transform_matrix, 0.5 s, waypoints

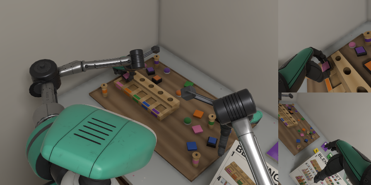R 418 -112 360, 0 -1 -100, 91 42 0, 96, tips 15 -12 123, 21 106 124, 4 106 125, -13 107 122, -28 104 102. L 505 516 78, 10 13 -99, 5 -99 -12, 29, tips 15 -26 124, 23 -70 125, 6 -70 125, -10 -43 56, -22 -41 51. Base. Camera -60 -443 1009, 40 61 -68, 83 -56 -2
right matrix: -0.416 0.910 0.002 0.418 0.909 0.416 -0.007 -0.112 -0.007 -0.001 -1.000 0.360; gripper: 0.096; thumb: 0.015 -0.012 0.123; index: 0.021 0.106 0.124; middle: 0.004 0.106 0.125; ring: -0.013 0.107 0.122; little: -0.028 0.104 0.102
left matrix: 0.994 0.052 0.099 0.505 0.039 -0.991 0.128 0.516 0.104 -0.123 -0.987 0.078; gripper: 0.029; thumb: 0.015 -0.026 0.124; index: 0.023 -0.070 0.125; middle: 0.006 -0.070 0.125; ring: -0.010 -0.043 0.056; little: -0.022 -0.041 0.051
base: 0.000 0.000 0.000

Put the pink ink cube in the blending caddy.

right matrix: -0.416 0.909 0.001 0.418 0.909 0.416 -0.007 -0.112 -0.007 -0.002 -1.000 0.360
left matrix: 0.985 0.151 0.086 0.497 0.136 -0.979 0.152 0.531 0.108 -0.138 -0.985 0.071; gripper: 0.015; thumb: 0.015 -0.034 0.122; index: 0.023 -0.066 0.124; middle: 0.006 -0.066 0.124; little: -0.021 -0.041 0.052
